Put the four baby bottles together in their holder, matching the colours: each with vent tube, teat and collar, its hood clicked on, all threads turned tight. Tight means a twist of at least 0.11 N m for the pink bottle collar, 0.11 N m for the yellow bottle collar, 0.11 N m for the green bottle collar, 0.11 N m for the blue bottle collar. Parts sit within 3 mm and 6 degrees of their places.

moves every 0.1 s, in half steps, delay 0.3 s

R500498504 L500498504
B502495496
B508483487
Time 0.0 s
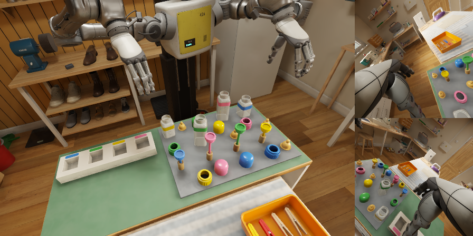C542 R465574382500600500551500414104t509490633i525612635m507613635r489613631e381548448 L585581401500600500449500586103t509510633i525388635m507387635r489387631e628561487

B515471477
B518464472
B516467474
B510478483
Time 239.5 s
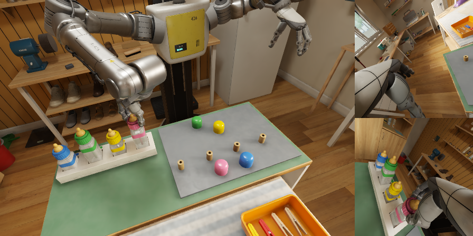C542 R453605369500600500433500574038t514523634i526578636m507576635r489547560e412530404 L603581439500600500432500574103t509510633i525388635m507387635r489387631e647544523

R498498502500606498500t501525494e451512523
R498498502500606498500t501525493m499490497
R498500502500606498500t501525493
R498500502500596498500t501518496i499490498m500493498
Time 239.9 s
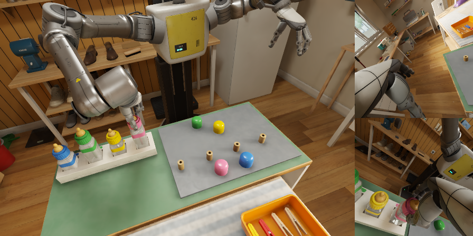C542 R453606369500600500504500600038t514523634i526578636m507576635r489547560e403534407 L603581439500600500433500574103t509510633i525388635m507387635r489387631e647544523

R498498502500558498500t500505499i500497499m501498499
Rt500499500i500501500m501500500
R500498500500504498500m500501500
Rt500499500i500501500
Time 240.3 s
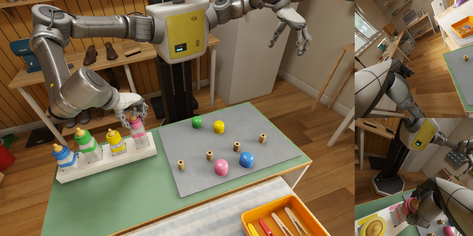C542 R453606369499600500568500573039t514522634i526578636m507577635r489547560e391534415 L603581439500600500432500574103t509510633i525388635m507387635r489387631e647544523

Ri500501500m500501500
R501498504t500497500i500503500m500503500
Rm500504500
Rt500498500r500499501
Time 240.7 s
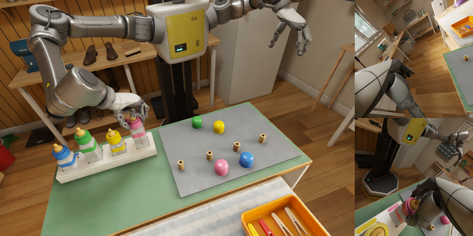C542 R453606369500600501571500570043t514520634i526580636m507578635r489547560e390535415 L603581439500600500432500574103t509510633i525388635m507387635r489387631e647544523

Rm500501500
R500498502500490500500t500498500i500502500m500502500r500499503
R500498502500452500500t500497500i500504500m500504500r500499506e540498470
R500498502498416500500r500498507
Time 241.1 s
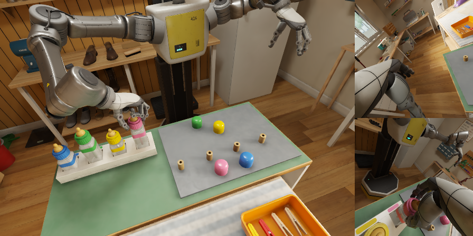C542 R453606369500600500571500570048t513518634i526583636m507582635r489547560e390535416 L603581439500600500433500574103t509510633i525388635m507387635r489387631e647544523

R502498502498398500500t500499500r500498506
R503498504500394502500r500499504e575494456
R503498504500394502500r500500503
R501496504500394502500
